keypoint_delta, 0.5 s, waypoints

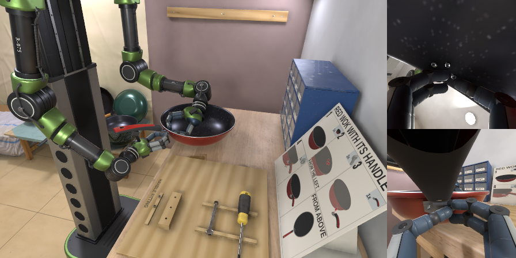R -93 498 839, 88 -29 38, 38 -8 -92, 0, tips 0 -8 130, 12 8 131, -12 2 128. L -86 484 842, -79 34 -50, 61 45 -66, 8, tips 0 13 129, 12 -12 130, -12 -12 131. Base. Camera 1439, 1 49 87, 100 -2 0

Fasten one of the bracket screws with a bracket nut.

R500499500501502500501502500t500507496i500490494m500499499 L495497505509524507527506461t500500500i500500500m500501500 B500500500
